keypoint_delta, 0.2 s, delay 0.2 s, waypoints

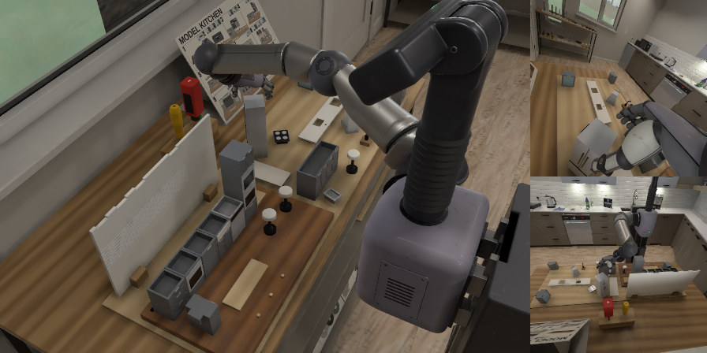R -67 759 1108, -7 92 38, 99 0 17, 69, tips 12 -1 105, 17 80 105, 3 80 105, -11 80 102. Base. Camera 993, -3 69 72, 100 4 0

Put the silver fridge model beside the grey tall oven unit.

R504505502509499510502499498t500500500i500500500m500500500r500500500 B500501500
